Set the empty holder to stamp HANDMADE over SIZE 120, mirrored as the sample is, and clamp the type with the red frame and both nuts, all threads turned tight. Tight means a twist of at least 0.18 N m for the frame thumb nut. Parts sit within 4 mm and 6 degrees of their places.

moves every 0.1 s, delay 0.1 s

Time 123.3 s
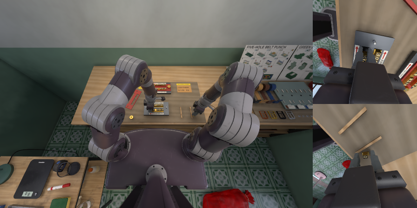C562 R573688329491599496542507591034e567565307 L488687336493600495500505600016e480565315 E500562

R498509498 L501502501
R498507499 L501501500502500500500
R499505499 L501502499503500500500
L501502498503500499500
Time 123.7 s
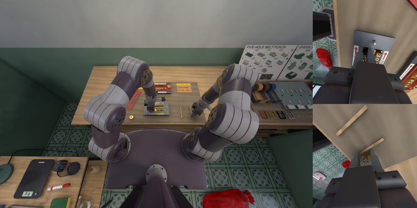C562 R572692329491599496542507591034e568569310 L489688336493600497500503600016e480567316 E500562

R499501499 L500502498503500499500
L500501498
hold
hold
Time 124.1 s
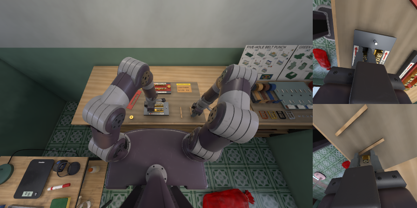C562 R572692329491600496542507591034e568569310 L489689336493600500500500600016e481567315 E500562

hold
R500499499500501500475 L499500499500500500513
hold
hold
L500500499
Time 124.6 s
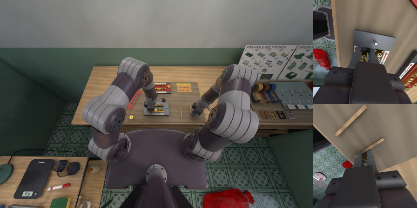C562 R572692329491600497543507590015e568569310 L489689336493600500500500600029e481567315 E500562

R499492499 L500494499
R499479499 L499484499
R498471500 L497480500500499500540
R495472499500499500500 L494484502500496500540
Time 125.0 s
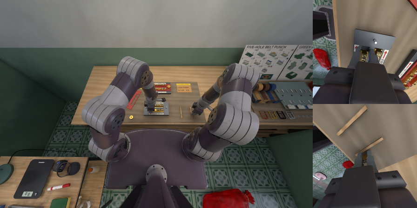C562 R572689329491600497543507590015e567566308 L489686336493600500500500600029e480565314 E500562

R486480500500498500500 L490490507500492500540
R474488502501496500500 L484496511501487499525
R457494503501494500500 L477499516501481499500
R441497504501492501500 L471499520501476499500
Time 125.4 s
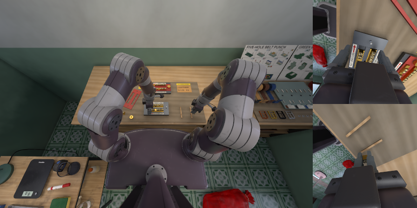C562 R565680330492600497539506592015e559559305 L484682340494600500485499599089e474562315 E500562

R429499505502490501500 L467498523502473499500
R423499505502489501500 L466498524502472499500
R421499504502489501500 L466499524502472498500
R420499505502489501500 L466499524501472499500
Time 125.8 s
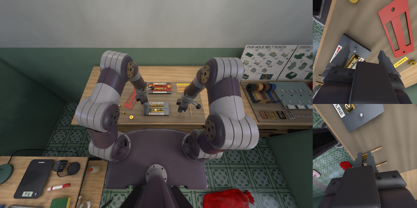C562 R540680331493600498527504596015e545558306 L473682349496600499453499588089e467563319 E500562

R420499505502489502500 L466499524501472499500
R421499505501489502500 L467498524501472499500
R427499505501490501500 L470498522501474499500
R437499504501491501500 L474499518501479500500
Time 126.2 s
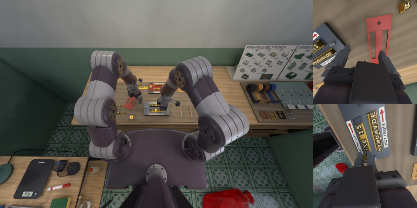C562 R507680334494600499512502599015e525560306 L459681359499600499421500561089e457565323 E500562

R452499503501493501500 L481499513501484500500
R469500501501495502500 L489499508501490500500
R483501500 L495499504500494500500
R494502500 L499499502
